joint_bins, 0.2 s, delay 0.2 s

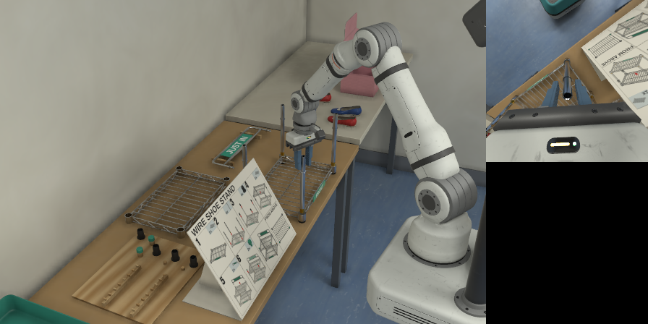R joints 22 36 103 0 41 0, 560 -204 231, 1 0 -100, 38 93 0, 31. Torso joints 592. Base. Camera -208 1218 1196, 50 -70 -51, -83 -56 -3

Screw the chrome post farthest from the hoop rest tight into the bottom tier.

128 128 128 128 128 132 22 128 128 128 128
